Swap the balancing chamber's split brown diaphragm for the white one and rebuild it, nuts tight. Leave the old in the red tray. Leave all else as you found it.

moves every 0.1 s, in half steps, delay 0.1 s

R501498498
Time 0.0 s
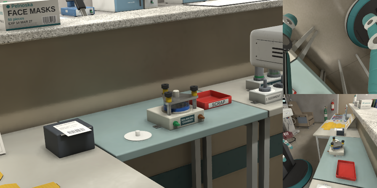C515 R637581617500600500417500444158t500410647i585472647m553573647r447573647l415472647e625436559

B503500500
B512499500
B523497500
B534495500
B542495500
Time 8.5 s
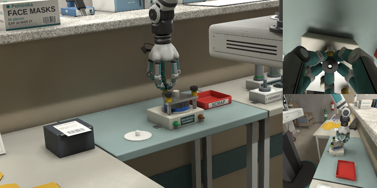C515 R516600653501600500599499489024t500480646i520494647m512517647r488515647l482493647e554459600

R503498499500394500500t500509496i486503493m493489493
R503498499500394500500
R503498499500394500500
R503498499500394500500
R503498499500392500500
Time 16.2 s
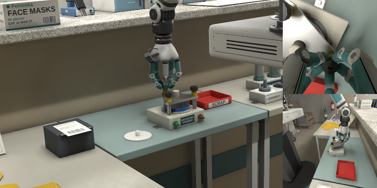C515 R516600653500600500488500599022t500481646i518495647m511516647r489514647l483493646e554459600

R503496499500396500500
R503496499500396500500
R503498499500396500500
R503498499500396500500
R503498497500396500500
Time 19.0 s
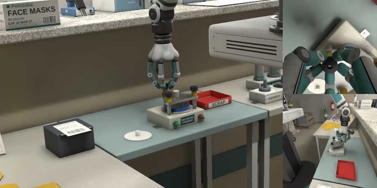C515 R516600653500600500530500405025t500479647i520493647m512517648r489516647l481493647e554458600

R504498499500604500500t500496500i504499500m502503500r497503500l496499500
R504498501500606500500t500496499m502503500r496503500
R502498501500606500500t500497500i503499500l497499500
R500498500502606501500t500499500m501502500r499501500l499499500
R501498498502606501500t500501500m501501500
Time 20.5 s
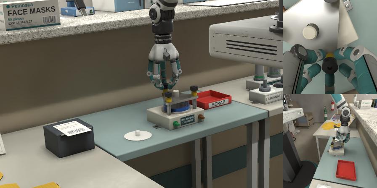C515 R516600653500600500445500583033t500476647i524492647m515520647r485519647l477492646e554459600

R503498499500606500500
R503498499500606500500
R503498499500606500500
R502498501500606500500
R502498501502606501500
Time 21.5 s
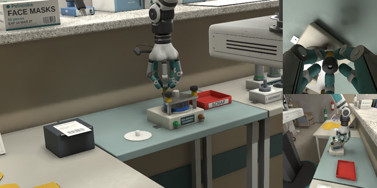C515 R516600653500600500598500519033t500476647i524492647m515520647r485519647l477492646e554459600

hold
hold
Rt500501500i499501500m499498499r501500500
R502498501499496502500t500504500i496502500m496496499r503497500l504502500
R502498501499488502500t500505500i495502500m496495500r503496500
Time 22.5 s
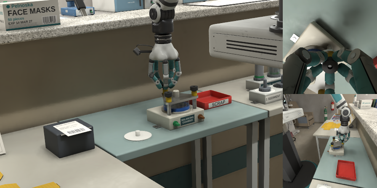C515 R516600653500600500590500543025t500480647i519495648m512518647r488516648l481494647e554458600

R503500499500396500500t500509497i489502494m493490495r507492494l509503494
R502498501500396500500t500511496i486503492m491487493r509489493l512505493
R503498499500396500500
R503498499500396500500
R503498499500396500500
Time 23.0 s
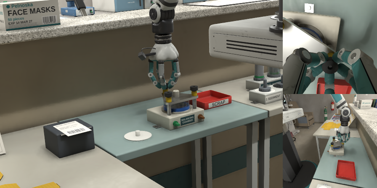C515 R516600653500600500517500599022t500482647i518496646m511517647r488515646l483493646e554458600

R503498499500396500500
R503498499500394500500
R503498499500394500500
R503498499500396500500
R503498499500396500500
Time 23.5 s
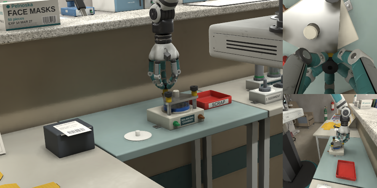C515 R516600653500600500436500577022t500482647i518496646m511517647r488515647l483493646e554458600

R503498499500396500500
R503498499500396500500
R503498499500396500500
R503498499500396500500t500509495i488502494m493487493l510506494
R503498499500396500500
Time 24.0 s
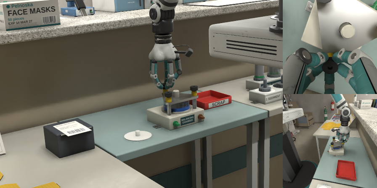C515 R516600653500600500402500483022t500482647i518496646m511517647r488515647l483493646e554458600

R503498499500396500500
R503498499500396500500
R503498497500396500500
R503498497500396500500
R503498497500396500500
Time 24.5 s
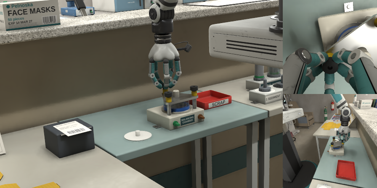C515 R516600653500600500457500410022t500482646i518496646m511516646r488515646l482494646e554458600

R503498499500394500500
R503498499500402500500
R503498499500438500500
hold
hold
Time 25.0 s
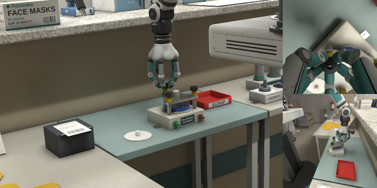C515 R516600653500600500536500407022t500482646i518495647m511516646r488514646l482493646e554458600

hold
Rt500505498i494501498m496494497r504495497l505503498
R503496499500504500500t500501500i499500500m499500500r500499500l501500500
R503496499500514500500t500499500i501500500m500501500r500501500l499500500
R504496499500528500500m500501500r500501500
R504496499499558502500t500499499i501500499m500501499r499501499l499500499
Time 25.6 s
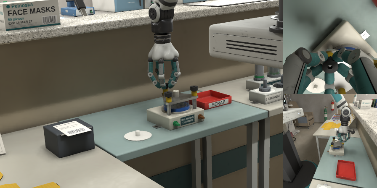C515 R516600653501600500536500407025t500480647i520495647m512517647r488515647l482493647e554458600

R503498499499588502500t500499499m501501499l499500499
R503498499500604500500t500497499i504499499m502503499r497503499l496499499
R503498499500606500500t500497500
R502498501500608500500i503499500m501502500r498502500l497498500
R502498501500608500500l499499501
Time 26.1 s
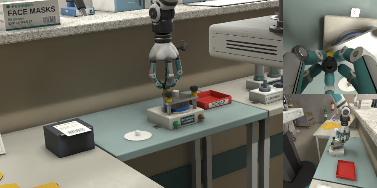C515 R516599653500600500461500408031t500477646i522494646m513519646r486518646l478493646e555458600

R503498499500606500500m501500501r500501501l500500501
R503498499500606500500i500499500
R503498499500606500500
R502498501500606500500
R503498499500606500500
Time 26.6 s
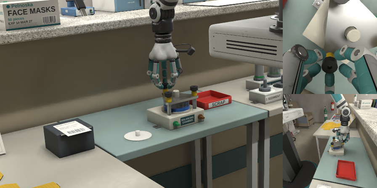C515 R516599653500600500402500481034t500476647i523493646m515520647r485520647l477492647e554458600

R503498499500608500500
R503498499500608500500
R502498501500606500500
R502498501500606500500
R503498499500606500500
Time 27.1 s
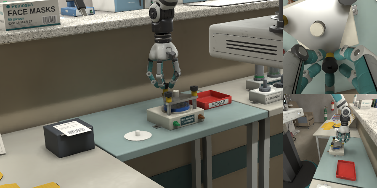C515 R516599653500600500430500571034t500476647i523493646m515520647r485520647l477492647e554458600

R503498499500606500500
R503498499500608500500
R502498501502608501500
R502498501502606501500
R503498499499606502500
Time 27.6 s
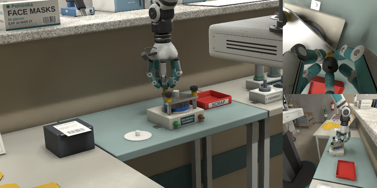C515 R516599653500600500521500598034t500476647i523493646m515520647r485520647l477492647e554458600

R503498499499606502500
R503498499500606500500
R503498499500606500500
R503498499500604500500
R504498499500572500500
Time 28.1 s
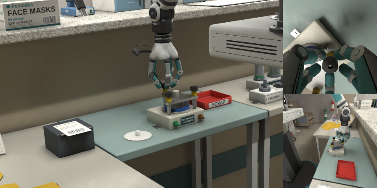C515 R516599653500600500593500538034t500476647i523493646m515520647r485520647l477492647e554458600

R502498501500530500500
hold
R503498499
Rt500501500m499499500r501499500l501501500
Rt500505500i496501500m497496500r503496500l505502500
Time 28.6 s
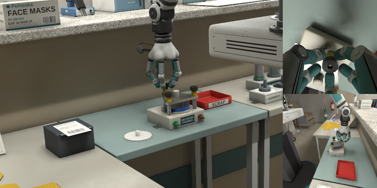C515 R516599653500600500600500506034t500476647i523493646m515520647r485520647l477492647e555458600

R503498499500498500500m497495500r504496500
R503498499500492500500t500505500i496501500m497495500r504495500l505502500
R502498501500482500500t500500499i495501500m497495499r504495499l506502499
R503498499500454500500t500500499m499499499r501499499
R503498499500420500500t500504498i498501499m498496498r503496498l503501498
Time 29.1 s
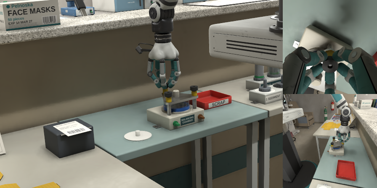C515 R516599653500600500599500517025t500479647i520494647m512516648r488516648l482494647e554458600

R502498501500400500500t500508497i494502496m495493496r505493496l507503496
R502498501500396500500t500510496i489503493m492488493r508489493l511505493
R502496501499396502500t500510496i488502493m492487493r509489493l512505493
R503496499499396502500m493487493
R503496499500396500500m494487493l511506494
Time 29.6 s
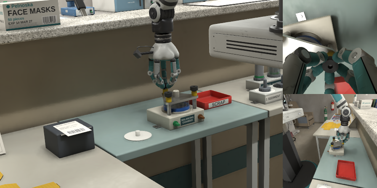C515 R516599653500600500548500588022t500481646i519495646m510516647r489515647l483494646e554458600

R501496498500396500500
R501496498500396500500
R503496499499396502500
R501496498499396502500
R501494498500396500500
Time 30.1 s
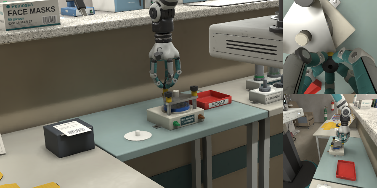C515 R516599653500600500456500590022t500481647i519495646m510516647r489515647l483494646e555458600

R501494498500396500500
R501494498500396500500i489501495m495486493r509490493
R503494497500396500500
R503494497500394500500
R503494497500394500500
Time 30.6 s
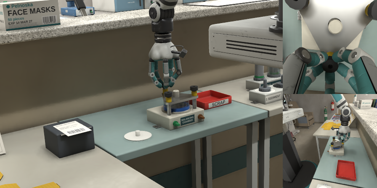C515 R516599654500600500401500515022t500481647i519494646m511516647r489515647l483494647e555458600

R503494497500396500500
R503494497500396500500
R503494497500396500500
R503494497500396500500
R503494497498396499500
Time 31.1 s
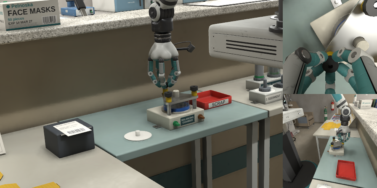C515 R516599653500600501431500428022t500481647i519494646m512515647r490515647l483495646e555458600

R503498497498396499500
R504498499500396500500
R504498499500396500500i488503494r506489494l510506494
R504498499500398500500
R504498499500430500500
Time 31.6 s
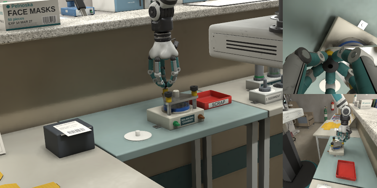C515 R516598653500600500510500400022t500480647i519493646m512515647r490515647l483495646e555457600

R504498499500472500500
hold
R503498499500500500500i489504494l511505494
hold
R504488499
R503476499500502500500
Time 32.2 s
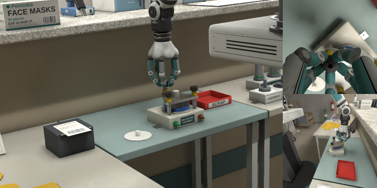C515 R516598653500600500541500409022t500480647i519494646m512515647r490515647l483495646e555457600

R489474488500508500500
R467480477500514500500
R443490461500522500500m492488492r506489494l510504494
R426496449500530500500
R417504443500536500500
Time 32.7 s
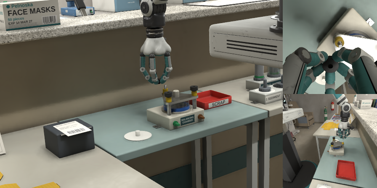C515 R507594647501600500529500404022t500480647i519494646m511515647r490515647l484494646e552455596

R418510441499540502500
R419520443499542502500
R421528446499542502500
R425544447500542500500
R432556451500542500500
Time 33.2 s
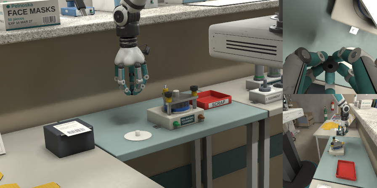C515 R485599632501600500492500400022t500480647i519494646m511515647r489515647l484494646e540460589

R446572460499542502500i488504493m494487493r506490494l510505494
R461584471501540503500
R476584482501532503500
R488576490499524502500
R497556497499514502500
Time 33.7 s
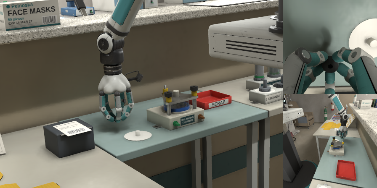C515 R473620624501600500459500409022t500481647i519494646m511515647r489515647l484494646e528477587

R503536499
R504516499
hold
R502498501
hold
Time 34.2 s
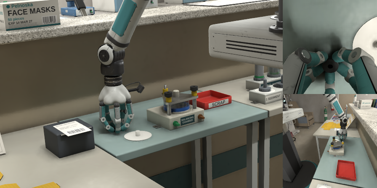C515 R473627623500600500455500411022t500481647i519494646m511515647r489515647l484494646e526485588

Rt500508496i490503495m495489494r505491495l509505495
Rt500503498i496501498m498495498r502496498l504502498
Rt500499500i501500500m500501500r500501500l499500500
hold
Rt500499500m500501500r499501500l499500500
Rt500499500i501500500m501500500l499500500
Rt500498500i502499500m502501500r498501500l498499500
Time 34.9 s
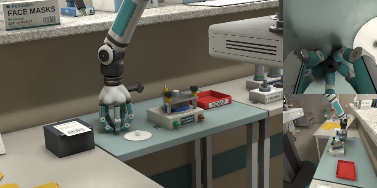C515 R473627623500600500455500411026t500479647i521494646m512517647r488517647l482494647e526485588

Rt500494500i506498500m504504500r496505500l494498500
Rt500495500i505498500m503504499
R503496499t500497500i503498500l495499500
R503492499i500499500r499501500
R502482501i499500500
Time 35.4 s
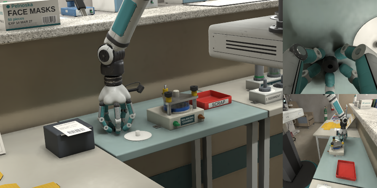C515 R473627623500600500455500411037t500473647i526492646m515521646r485521647l476492647e526485588

R502470501500502500500
R504446501500524500500
R510426503500552500500
R516418509500572500500
R525422514500580500500
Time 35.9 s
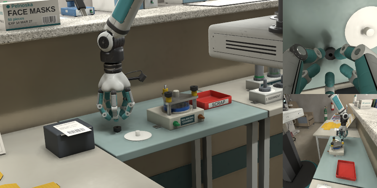C515 R473617624500600500440500420037t500473647i525492646m516521646r485521647l475492647e529476587

R531430520500584500500
R538440525500584500500
R545452529498584499500
R549460530498584499500
R552466533500584500500
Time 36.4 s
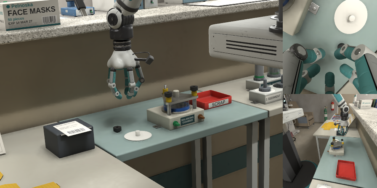C515 R483599630500600500400500492037t500473647i525492646m516521646r485521647l475492647e537462587

R554472534501584498500
R556478535500584500500
R558484537500584500500
R559488538500584500500
R561490538500584500500
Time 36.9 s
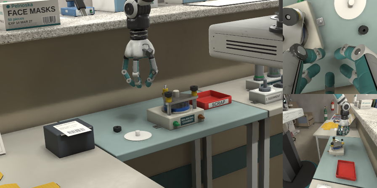C515 R497593640500600500423500564037t500473647i525492646m516521646r485521647l475492647e546456590

R563494541500584500500
R566498542500584500500
R563506541500576500500
R556516536500566500500
R537534522500544500500
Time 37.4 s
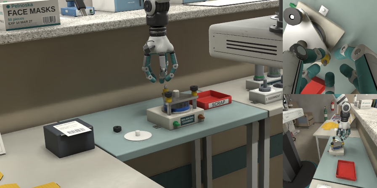C515 R513593651500600500487500599037t500473647i525492646m516521646r485521647l475492647e554454596

R518546510501522498500
R504544501
R501534498
R501518496
R503506499
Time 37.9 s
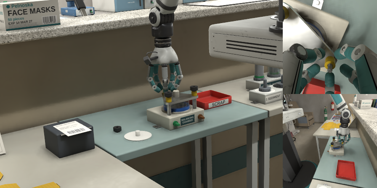C515 R516604653501600500502500600037t500473647i525492646m516521646r485521647l475492647e553461601

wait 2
Rt500502499r501499499l501500500
R503498499499498502500t500506499i496501500m498497500r503496499l504502500
Rt500506500m497496500r503496500l505502500
R503498499500502500500i496501500l505502500
Rt500504500i496502500m497496500r503496500l505502500
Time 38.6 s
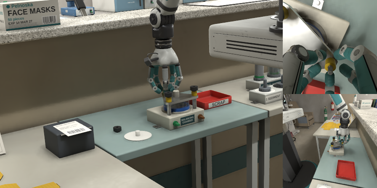C515 R516604653500600500501500600030t500478646i522493646m514520646r486518646l478493647e553461602

Rt500505500i496502500m497496500r503496500l505502500
Rt500505500i496502500m497496500r503496500l505502500
Rt500505500i495501500m497496500r503496500l506501500
Rt500505500i495501500m497496500r503496500l506501500
Ri495501500m498498500r504495500l506502500
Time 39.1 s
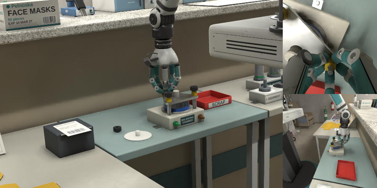C515 R516604653500600500502500600018t500485647i517495647m511514647r490513647l485495647e553461602

Rt500502499i499500500r501498499l502501499
R502496501t500505497i495502497m496494496r504494496l507502496
R502482501t500508495i490503493m493490493r507491492l511504492
R503466499t500510494i487504492m491488491r508488491l514505491
R503456499i488504493m492489493r508489492l513505492
